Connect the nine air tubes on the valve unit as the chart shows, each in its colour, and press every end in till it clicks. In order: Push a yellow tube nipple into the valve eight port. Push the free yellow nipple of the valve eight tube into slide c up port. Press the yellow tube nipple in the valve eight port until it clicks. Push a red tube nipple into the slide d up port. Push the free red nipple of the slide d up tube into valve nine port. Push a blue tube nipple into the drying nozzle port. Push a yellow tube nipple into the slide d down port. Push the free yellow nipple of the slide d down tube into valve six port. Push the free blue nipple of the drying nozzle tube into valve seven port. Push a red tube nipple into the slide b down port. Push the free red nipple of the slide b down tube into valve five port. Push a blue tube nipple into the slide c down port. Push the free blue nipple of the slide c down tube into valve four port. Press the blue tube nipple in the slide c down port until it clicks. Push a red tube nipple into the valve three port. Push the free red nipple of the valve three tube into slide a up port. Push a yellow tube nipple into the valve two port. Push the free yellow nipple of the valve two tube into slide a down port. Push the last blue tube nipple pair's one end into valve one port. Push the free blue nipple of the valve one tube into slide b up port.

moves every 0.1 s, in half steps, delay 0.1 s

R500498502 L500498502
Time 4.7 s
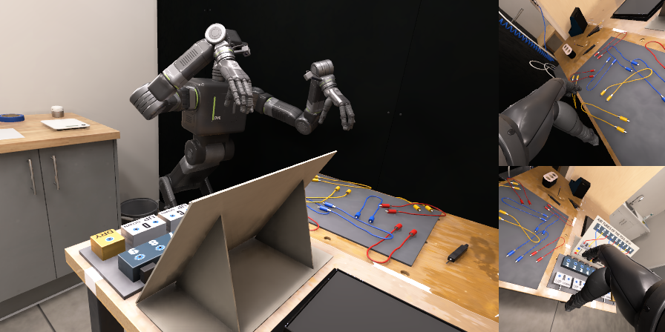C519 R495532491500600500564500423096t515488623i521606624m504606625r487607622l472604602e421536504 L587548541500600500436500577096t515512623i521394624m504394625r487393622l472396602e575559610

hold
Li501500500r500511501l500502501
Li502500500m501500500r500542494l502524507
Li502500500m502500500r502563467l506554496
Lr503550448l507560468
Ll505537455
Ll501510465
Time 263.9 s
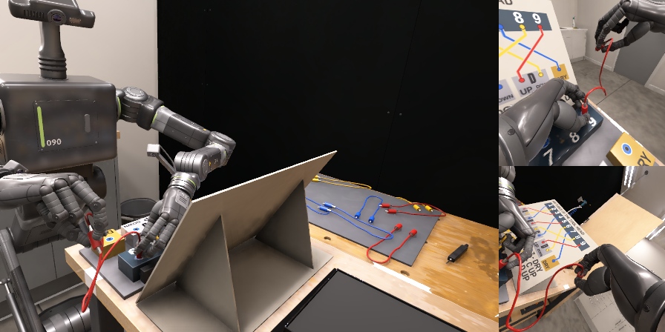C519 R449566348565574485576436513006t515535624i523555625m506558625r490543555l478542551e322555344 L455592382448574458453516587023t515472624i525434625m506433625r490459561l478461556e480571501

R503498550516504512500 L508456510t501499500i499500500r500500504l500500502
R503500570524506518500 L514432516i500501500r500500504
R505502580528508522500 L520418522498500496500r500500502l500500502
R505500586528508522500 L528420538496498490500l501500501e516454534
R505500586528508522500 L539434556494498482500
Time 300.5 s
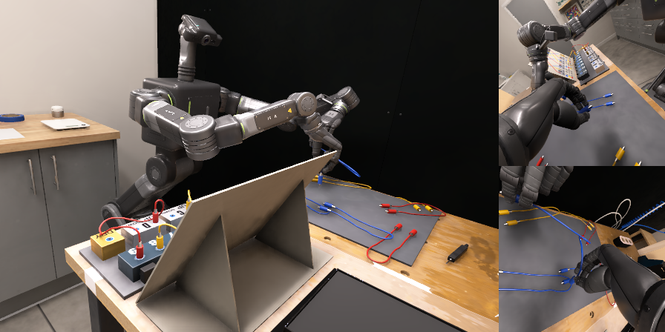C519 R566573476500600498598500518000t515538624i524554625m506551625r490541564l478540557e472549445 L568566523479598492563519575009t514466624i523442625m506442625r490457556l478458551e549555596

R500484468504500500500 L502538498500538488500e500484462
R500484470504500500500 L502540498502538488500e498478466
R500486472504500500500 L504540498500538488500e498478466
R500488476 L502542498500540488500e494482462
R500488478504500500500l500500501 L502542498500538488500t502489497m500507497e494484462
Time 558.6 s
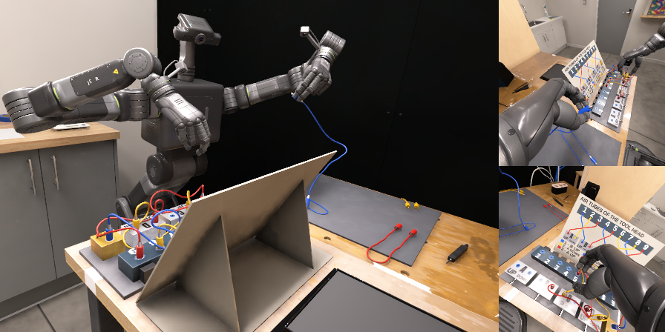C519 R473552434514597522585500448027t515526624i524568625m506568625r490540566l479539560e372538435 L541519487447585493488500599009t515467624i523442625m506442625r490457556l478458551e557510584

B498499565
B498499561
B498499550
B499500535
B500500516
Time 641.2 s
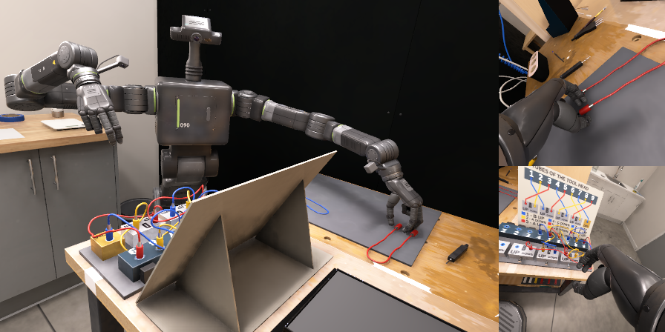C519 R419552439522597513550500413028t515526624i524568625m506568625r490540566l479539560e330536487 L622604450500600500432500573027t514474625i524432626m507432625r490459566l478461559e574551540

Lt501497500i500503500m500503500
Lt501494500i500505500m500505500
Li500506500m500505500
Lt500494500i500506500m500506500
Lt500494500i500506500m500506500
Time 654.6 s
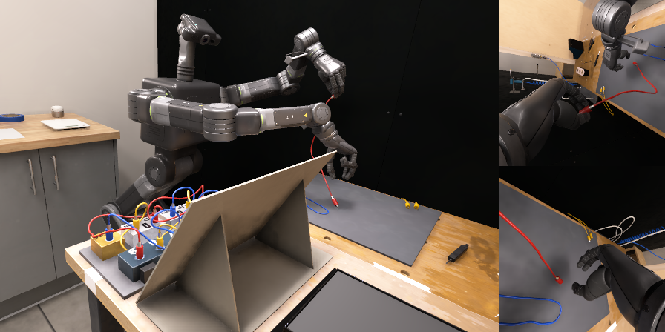C519 R583582485509597479595498530033t515523624i524571625m506571625r490540566l479539560e484540458 L582518533550585518466500594009t515467625i523443626m506443625r490457556l478458551e546516614

R494532494498498492500 L502482486
R494530494498498492500 L502482486
R494528496498498494500 L502484488
R494524496498498494500 L500488490t500490497
R496522496498498494500 L500490492
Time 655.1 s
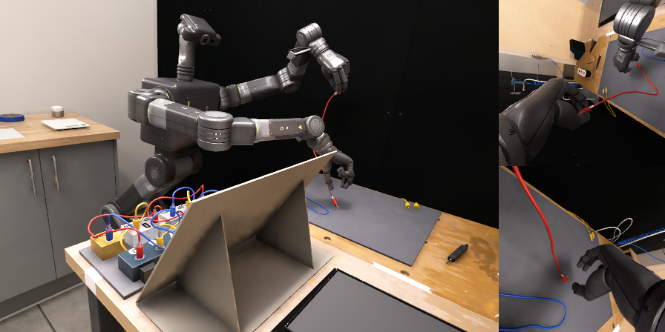C519 R582590484515596477594493532033t515523624i524571625m506571625r490540566l479539560e481545454 L583514530550585518466500594009t514467625i523443626m506443625r490457556l478458551e546514609

R496518496498498494500 L500490494
R496514496 L498492494i500505498
R496514496500500496500e498504496 Lt501489497
hold
hold
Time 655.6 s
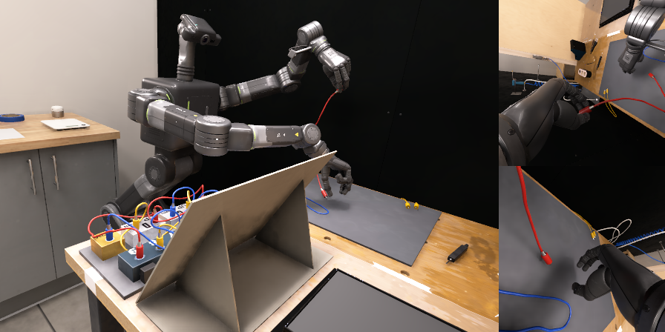C519 R582595482519595476594490533033t515523624i524571625m506571625r490540566l479539560e479548453 L583513528550585518466500594009t514468625i524444625m506443625r490457556l478458551e546513607

hold
R498498500 Lt502488497i499505498
hold
L496498500
R496498500
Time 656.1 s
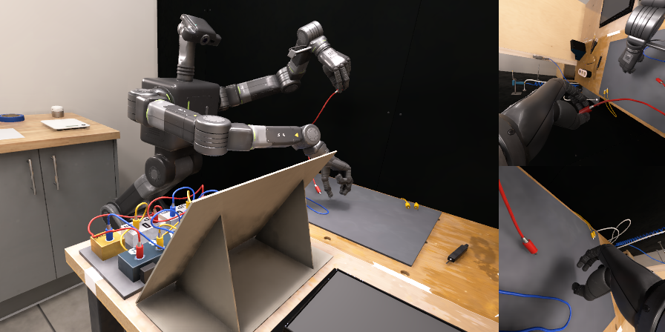C519 R582595482519595476594489533033t515523624i524571625m506571625r490540566l479539560e479548452 L583513528550585518466500594009t514467625i524443625m506443625r490457556l478458551e546513607

hold
hold
hold
hold
hold
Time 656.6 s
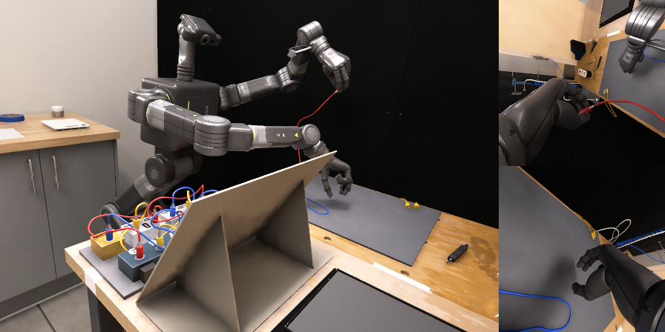C519 R582595483519595476594489533033t515523624i524571625m506571625r490540566l479539560e479548452 L583513528550585518466500594009t514467625i524443625m506443625r490457556l478458551e546513607

hold
hold
hold
hold
hold
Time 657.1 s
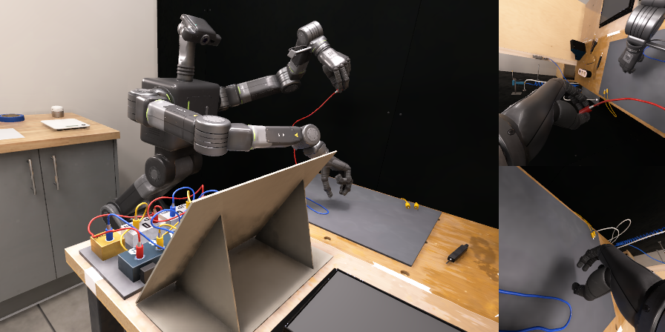C519 R582595482519595476594489533033t515523624i524571625m506571625r490540566l479539560e479548452 L583513528550585518466500594009t514467625i524443625m506443625r490457556l478458551e546513607

hold
hold
hold
hold
hold
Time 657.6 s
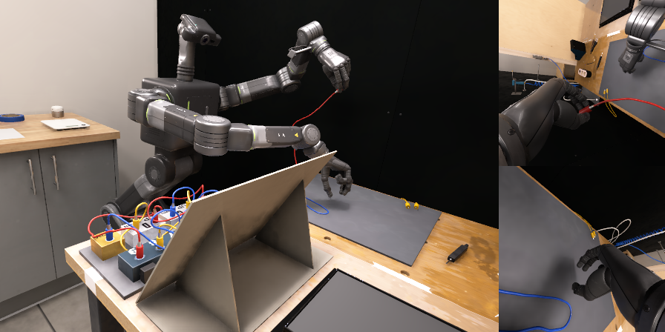C519 R582595482519595476594489533033t515523624i524571625m506571625r490540566l479539560e479548452 L583513528550585518466500594009t514467625i524443625m506443625r490457556l478458551e546513607

hold
hold
R486496512510500496500
R472496526522500492500
R462498534532500490500
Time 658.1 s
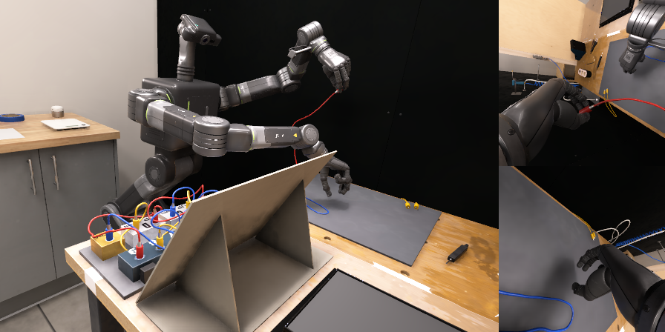C519 R581595484521596481594486532033t515523624i524571625m506571625r490540566l479539560e478549451 L583513529550585518466500594009t514467625i524443625m506443625r490457556l478458551e546513607

R458498538536502490500
R456498541538502488500
R456498543540502488500
R456500543540500488500
R457500545538500488500
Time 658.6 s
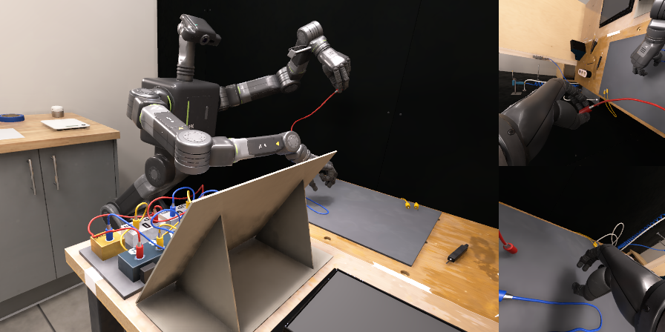C519 R571595496531594511591467523033t515523624i524571625m506571625r490540566l479539560e468559443 L583513528550585518466500594009t514467625i524443625m506443625r490457556l478458551e546513607

R459500544538502488500
R459500546538502490500
R459502546538500488500
R461504548538500488500
R465508548534500490500
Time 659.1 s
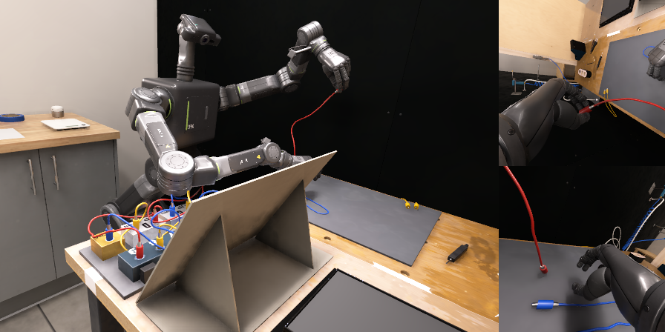C519 R561595509541582541587452509033t515523624i524571625m506571625r490540566l479539560e457574441 L583513528550585518466500594009t514467625i524443625m506443625r490457556l478458551e546513607

R473510550528500492500e474564528
R489512548518500494500e492550532
R500516540e506536532
R506508524e510518522
Re504506510
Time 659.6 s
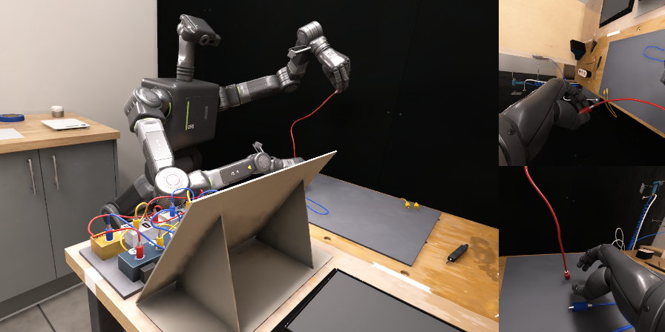C519 R558598521545571554584446500033t515523624i524571625m506571625r490540566l479539560e453589448 L583513528550585518466500594009t514467625i524443625m506443625r490457556l478458551e546513607

Lt503488497
hold
hold
hold
hold
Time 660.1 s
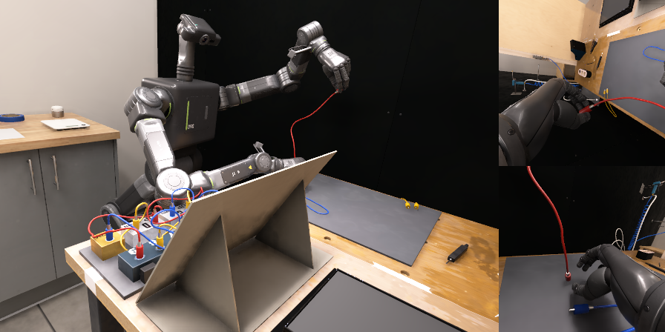C519 R559597521546571553584446500033t515523624i524571625m506571625r490540566l479539560e453590450 L583513528550585518466500594009t515467625i524443625m506443625r490457556l478458551e546513607

hold
hold
hold
Lt501489497
R496502506t500501500i500498500m500498500
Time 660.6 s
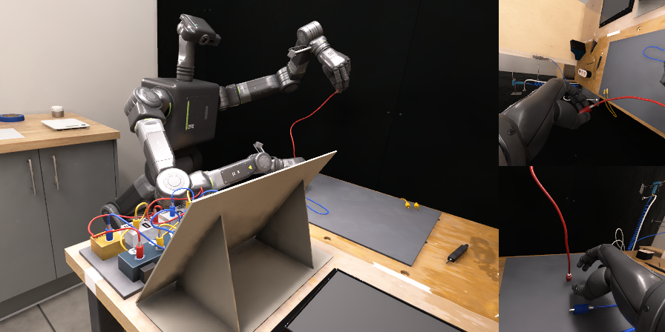C519 R559597521546571553584446500033t515523624i524571625m506571625r490540566l479539560e453590450 L583513528550585518466500594009t515467625i524443625m506443625r490457556l478458551e546513607

R500502524500498500500t500504500r500500499l500500499
R504504542500496498500t500501500r500501500l501500500
R500498500500500500500t500504500i500498500m500498500
Rt501508498i500496499m500496498r500500498l500501498
R500498500t501512497i499494499m500494498r500500497l500500497
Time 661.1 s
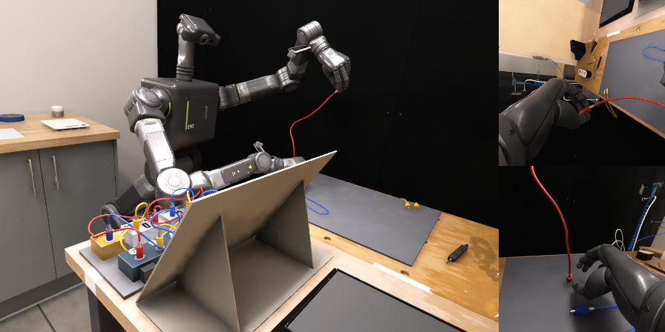C519 R559597521546571553584446500027t515526624i524568625m506568625r490541566l479539560e454590450 L583513528550585518466500594009t515467625i524443625m506443625r490457556l478458551e546513607

Rr500500497
Rt500505499r500500497l501500498
Rt499489503i501505501m500505502r500500502l500500502
R496494500i501506501m500506502r500500502l500500502e498502506 L498500500
R496486500e494504514 Le500496504
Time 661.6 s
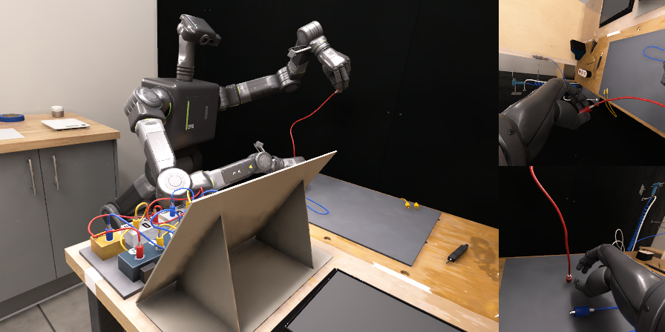C519 R559597521546571553584446500020t515531623i523566625m506566625r490540564l479539558e454590450 L583513529550585518466500594009t515467625i524443625m506443625r490457556l478458551e546513607

R496476502r500500502l500500501e490498522 Le498490508
R498466502l500500501e490488522 Le498484510
R498462500e492478522 Le498482512
R498462500e492478520 Le498482510
R498464498e492478520 Le498482510
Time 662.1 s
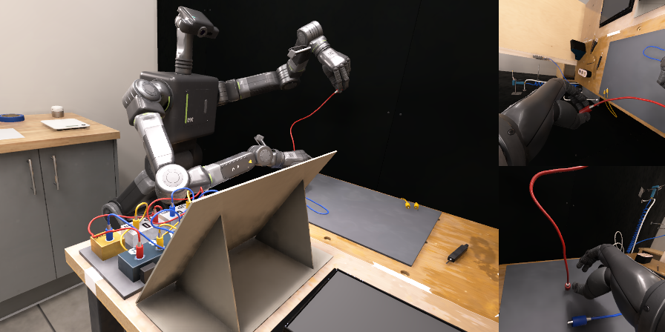C519 R559590521546571553584446500029t515525625i524569625m506569625r490540566l479539559e452588455 L583513528550585518466500594009t515467625i524443625m506443625r490457556l478458551e545510609

R498472498e492482518 L498500500e498486508
R500478498e494490518 L496496500e500488506
Re496502516 L496496500
hold
hold
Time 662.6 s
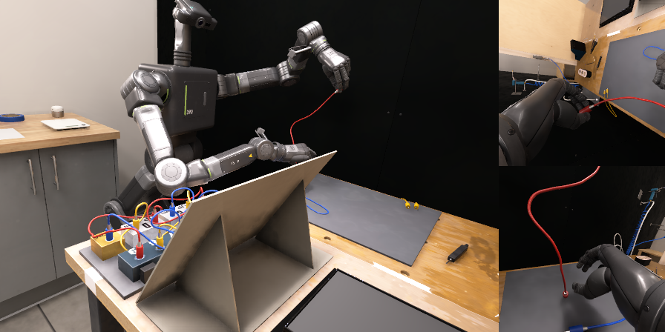C519 R559585521546571553584446500030t515525625i524569625m506569625r490540566l479539559e450585459 L583513529550585518466500594009t515467625i524443625m506443625r490457556l478458551e545506611

R498496500
hold
hold
R506496496490498504500t500498500i500502500m500502500
R516494492480496508500
R524492490472494512500m500502500
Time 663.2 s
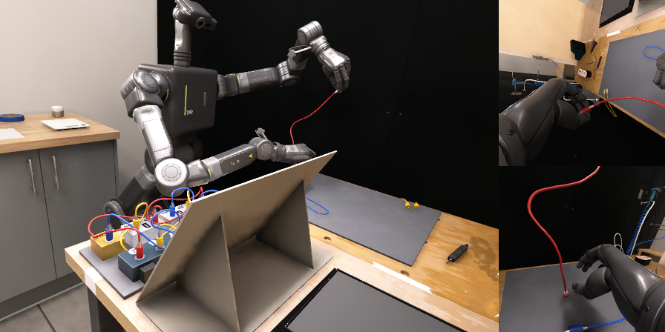C519 R559585521545573552585447502030t515524625i524570625m506569625r490540566l479539559e451584459 L583513529550585518466500594009t515467625i524443625m506443625r490457556l478458551e545506611

R526494490468492514500
R524494490466492516500 L496498502500506500500
R522494492466492516500 L494498504500514500500
R516494496466492516500 L494500506500522500500
R514492500466492514500 L494500506500528500500
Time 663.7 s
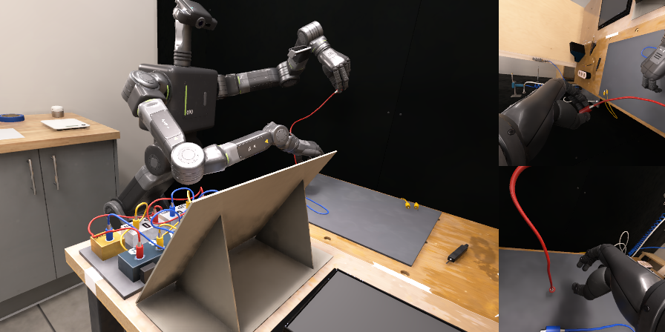C519 R566585518532589532590461520033t515523625i524571625m506571625r490540566l479539559e464570457 L583513529551585516470500596009t515467625i524443625m506443625r490457556l478458551e545507613

R510494504466492514500 L494502506500530500500
R508494506466492514500 L494500506498530500500
R506494506466492516500 L494502506500530500500
R504496506466494514500 L494500508500530500500
R504496506470494512500 L494502506500530500500
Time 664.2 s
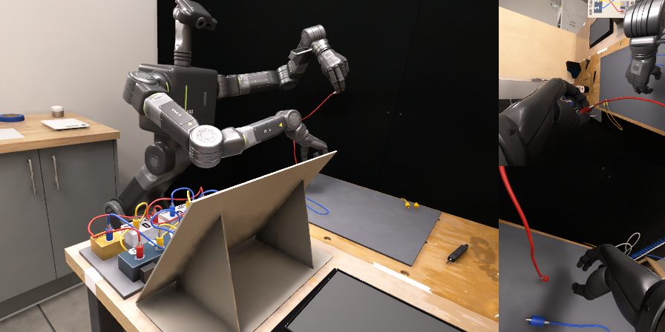C519 R568584517517598506592482535033t515523625i524571625m506571625r490540566l479539559e475558461 L582514530553585502496500600009t515467625i524443625m506443625r490457556l478458551e545511618

R502496504476494510500 L494500506500530500500
R502496502480496510500 L494502506500532500500
R500496502484496508500 L494502506500532500500
L494500506500530500500
L494500506500530500500e498504506
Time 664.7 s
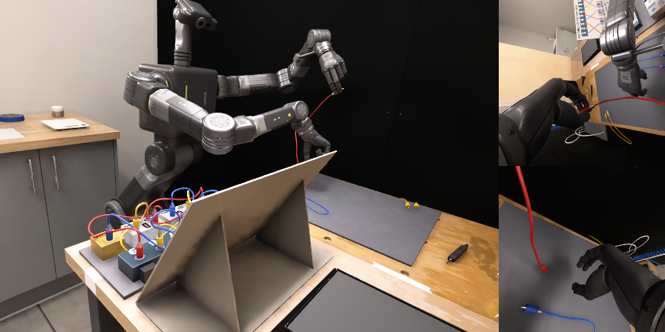C519 R569584518507599485591499541033t515523625i524571625m506571625r490540566l479539559e482550467 L582515531552585487523500597009t515467625i524443625m506443625r490457556l478458551e545515621

L494500506500528500500
L494500506500528500500
L494502506500526500500
R498498500 L496500504500522500500
L496500504500518500500
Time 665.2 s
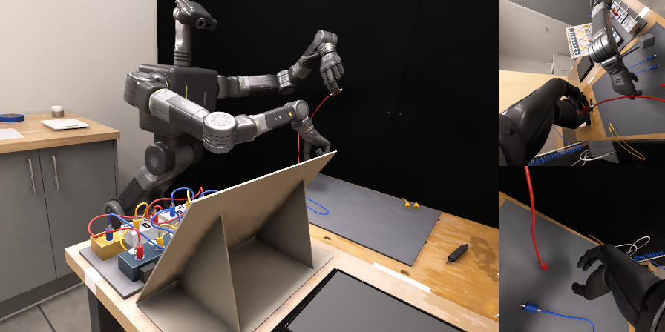C519 R569584518507599484591500542033t515523625i524571625m506571625r490540566l479539559e483550467 L581516533547584475547500588009t515467625i524443625m506443625r490457556l478458551e545517621

L496500502500516500500
L496500502500514500500
L496498502502512500500
L496498502502510500500
L496498500500508500500
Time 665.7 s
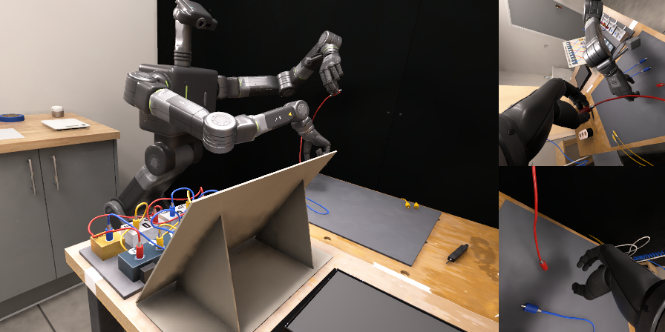C519 R569584518507599484591500542033t515523625i524571625m506571625r490540566l479539559e483550468 L581516533543585469559500581009t515467625i524443625m506443625r490457556l478458551e546518620

L496498500500506500500
hold
hold
L496498498
hold
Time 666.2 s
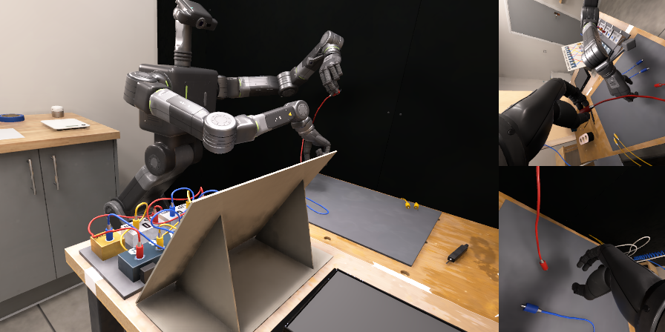C519 R569584518507599484591500542033t515523625i524571625m506571625r490540566l479539559e483550468 L581516534542585467562500578009t515467625i524443625m506443625r490457556l478458551e546518619

L496498496
R496498498 L496498496
hold
hold
hold
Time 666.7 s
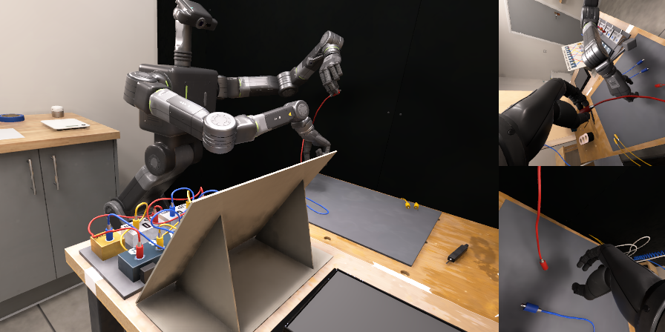C519 R569584518507599484591500542033t515523625i524571625m506571625r490540566l479539559e483550467 L580517533542585467562500578009t515467625i524443625m506443625r490457556l478458551e546518619

R490502512500508496500
R480506526500518492500
R470512540500524488500
R468516542500524488500
R474524540500520490500
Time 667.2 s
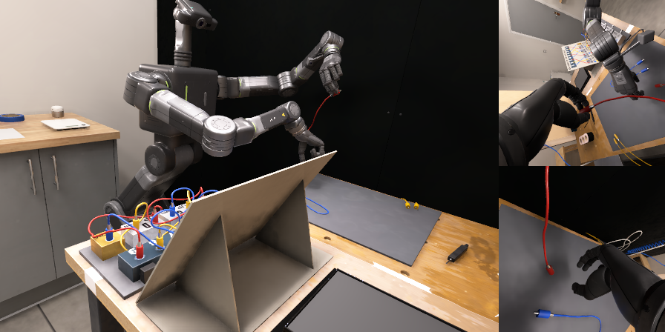C519 R566586524511598483595494530033t515523625i524571625m506571625r490540566l479539559e482552468 L580517533542585467562500578009t515467625i524443625m506443625r490457556l478458551e546518619

R482532534500516494500e502518522
R490536524
R496532514
R496520506
hold
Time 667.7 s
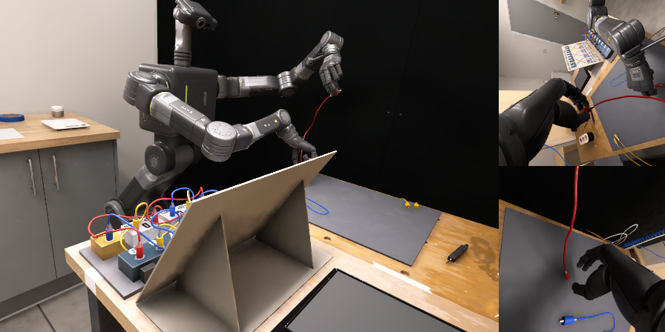C519 R563594530513598482597491521033t515523625i524571625m506571625r490540566l479539559e482558473 L580517533542585467562500578009t515467625i524443625m506443625r490457556l478458551e546518619

hold
hold
R498514510t500503500i500499500m500499500
R498528520500498498500t501508498i500497499m500497499r500500498l500500499
R498536516t500503500i500499500m500499500r499500500l501500500
R498530504t500498500i500499500m500499500
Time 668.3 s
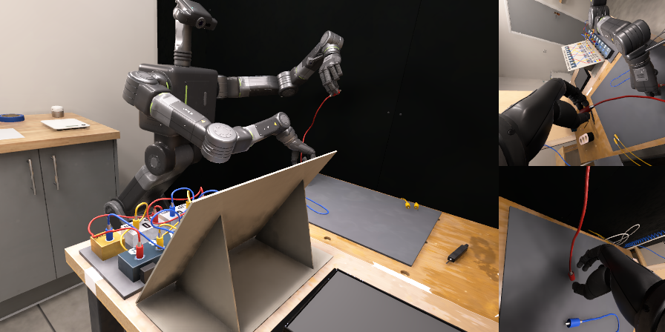C519 R563598533513598482597491522029t515526624i524570625m506570625r490540566l479539559e482560475 L580517533542585467562500578009t515467625i524443625m506443625r490457556l478458551e546518619

R498520498r500500501l500500501
Rt500498500
hold
Rt500502500i500498500m500498500
Rt500504500i500496500m500496500
Rt500504500m500496500
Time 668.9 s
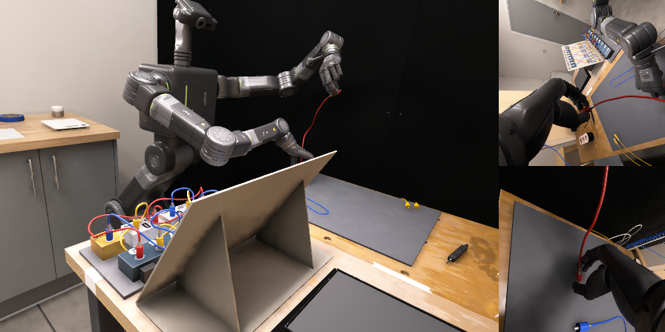C519 R563602533514597482597490522029t515525624i524569625m506569625r490540566l478539560e481562475 L580517533542585467562500578009t515467625i524443625m506443625r490457556l478458551e546518619

Rt500504500i500496500m500495500
Rt500504500i500496500m500495500
Ri500496500m500495500
Rt500504500i500496500m500495500
Rt500504500i500496500m500495500
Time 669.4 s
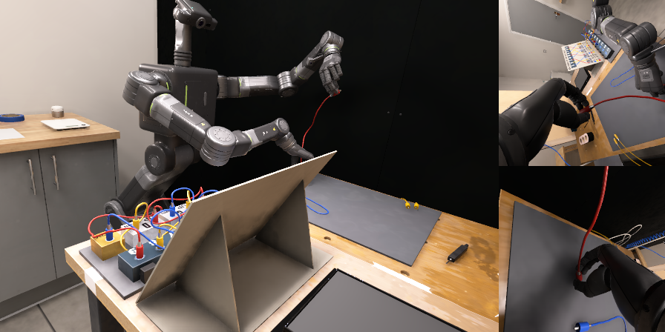C519 R563602533514597482597490522016t515531624i524562625m506561625r490540566l478539560e481562475 L580517533542585467562500578009t515467625i524443625m506443625r490457556l478458551e546518619

Rt500504500i500496500m500496500
Rt500502500i500496500
Rt500505498i500499499m500498499r500500499l500500499
Rt501510496i499497498m500496497r500500497l501500497
Rt501514495i499495498m500494497
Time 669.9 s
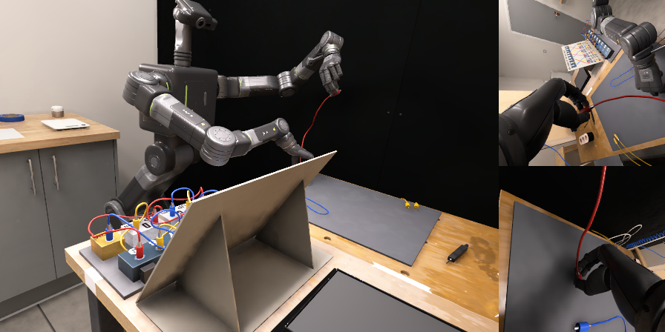C519 R563602533514597482597490522009t515533625i524558625m506557625r490540566l478539560e481562475 L580517533542585467562500578009t515467625i524443625m506443625r490457556l478458551e546518619

Rr500500497l501501497
Ri499494498r500500497l501500498
Rm499494497r500500497l500500498
Rr500500497l500500498
Rr500500497l500500498
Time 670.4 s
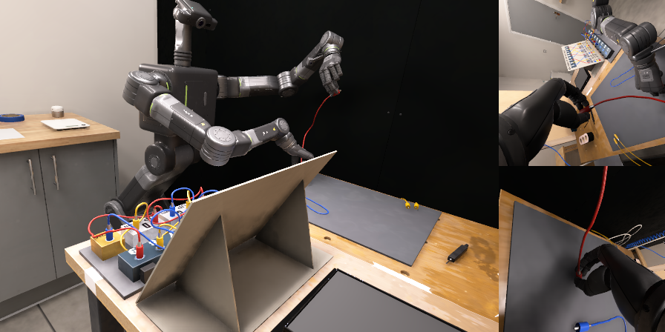C519 R563602533514597482597490522007t515535623i524558625m507557625r490540561l479539555e481562475 L580517533542585467562500578009t515467625i524443625m506443625r490457556l478458551e546518619

hold
Rr500501498l500501498
hold
R496490500 L500510500500496502500
R496476500r499501499l500501499 L504534500502486508500
R496460498 L510560500504478514500
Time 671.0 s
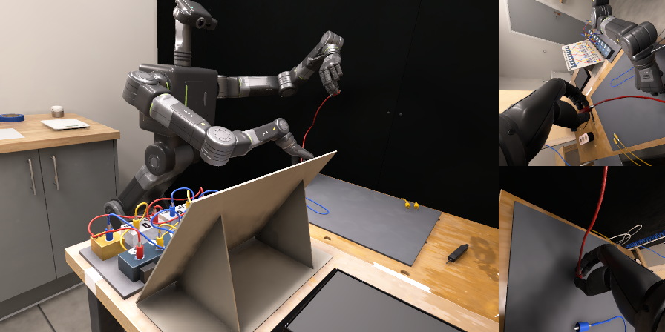C519 R563602533514597482597490522007t515535623i524558625m506557625r490541558l479541552e481562475 L581517533541585467561501579009t515467625i524443625m506443625r490457556l478458551e546519619

R496448496 L512576500504472518500
R488446490502500502500r500501499 L514584502504468520500
R478444484506500504500 L516586502504468520500e496532518
R468450476508502504500 L516584502504468520500e494530518
R464452472508502504500 L516586502504468520500e496530512
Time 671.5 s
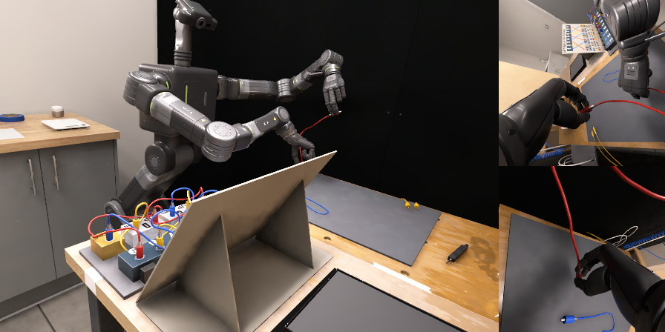C519 R561590532513598484597491522007t515535623i524558625m506557625r490542556l478541551e482558472 L584537534534592480540505592009t515467625i524443625m506443625r490457556l478458551e545527623

R460458468510502506500 L516588502504468520500e496530510
R458460468512500506500 L516586502504468518500
R458462468512500506500e480488458 L516586502504468518500
R456462469510502506500 L516588502504468520500
R458462468510502506500 L518590502504468520500
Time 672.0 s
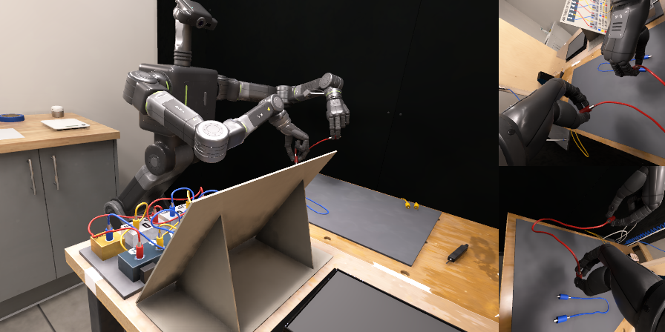C519 R551580525509599493598493521007t515535623i524558625m506557625r490542556l478541551e477555462 L589560535521597492511506599009t515467625i524443625m506443625r490457556l478458551e545534626

R460464470510500506500 L516592504504468520500
R462468472510500506500 L516598504504468518500
R466472476508502504500 L516602502504468518500e498532486
R470476478508502504500 L514598502502474514500e498530486
R474478480506500504500 L508586502502484508500
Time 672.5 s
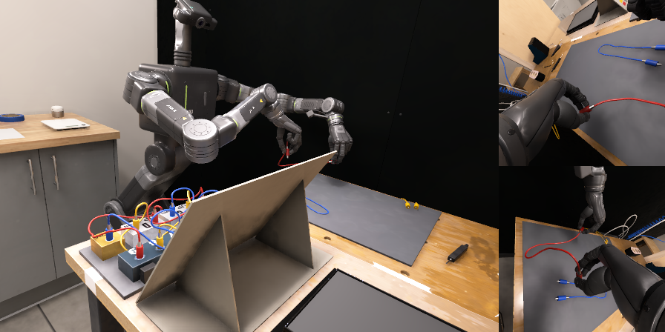C519 R541571518505600501598495519007t515535623i524558625m506557625r490542556l478541551e471554453 L593586536504600499482502598009t515467625i524443625m506443625r490457556l478458551e544543623

R478480484506500504500 L502572500500492504500
R480482486 L498554498
R484488490504500502500 L498536500t500494498i499503499m500502499
Lt500499500i500501500m500501500
Lt500501500i500499500m500499500
